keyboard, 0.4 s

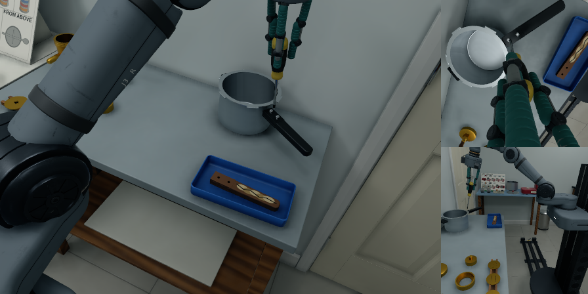R 158 320 621, 14 97 18, 66 4 -75, 33. Base. Camera 592, 7 69 72, 99 -10 0

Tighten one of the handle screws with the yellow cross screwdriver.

> a3 r8 s22 k6 q43 l8 x33
